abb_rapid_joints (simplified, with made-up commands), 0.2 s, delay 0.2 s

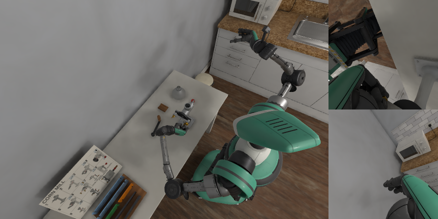R joints 39 99 20 121 60 -90 131, 404 -443 625, 96 6 -27, 6 -100 -2, 96, tips 15 -12 123, 21 106 124, 4 106 125, -13 107 122, -28 104 102. L joints 62 44 -58 95 -61 84 -5, 437 28 189, 12 -95 -29, 79 -8 60, 0, tips 21 -44 80, 16 -52 126, 6 -44 75, -10 -40 66, -22 -39 59. Torso joints 300. Base. Camera 157 447 1257, 38 -35 -86, -78 -62 -9
T_ROB_R: MoveAbsJ [38.6,99.2,19.9,120.8,59.5,-90.5,131.5], v10, fine, tool0;
T_ROB_R: g_MoveTo 96.0;
T_ROB_R: Set_thumb [14.9,-12.0,123.1];
T_ROB_R: Set_index [21.1,105.7,124.2];
T_ROB_R: Set_middle [3.9,106.3,125.3];
T_ROB_R: Set_ring [-12.6,106.7,121.6];
T_ROB_R: Set_little [-28.2,104.4,102.2];
T_ROB_L: MoveAbsJ [62.1,43.5,-58.2,95.5,-60.6,83.9,-5.4], v10, fine, tool0;
T_ROB_L: g_MoveTo 0.0;
T_ROB_L: Set_thumb [20.9,-44.2,80.1];
T_ROB_L: Set_index [16.4,-52.5,125.9];
T_ROB_L: Set_middle [6.1,-43.7,74.5];
T_ROB_L: Set_ring [-10.4,-40.1,66.3];
T_ROB_L: Set_little [-22.2,-38.9,59.3];
Set_torso [300.2];
Set_base [0.0,0.0,0.0];

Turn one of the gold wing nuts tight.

T_ROB_R: MoveAbsJ [38.8,99.0,19.9,120.9,59.5,-90.6,131.4], v10, fine, tool0;
T_ROB_L: MoveAbsJ [64.4,43.4,-57.0,96.0,-59.3,85.2,-2.7], v80, fine, tool0;
T_ROB_L: Set_thumb [21.3,-43.9,80.0];
T_ROB_L: Set_index [16.3,-50.6,125.4];
T_ROB_L: Set_middle [6.1,-43.5,75.2];
T_ROB_L: Set_ring [-10.4,-39.7,66.5];
T_ROB_L: Set_little [-22.2,-38.5,59.7];
Set_base [0.0,0.1,0.0];
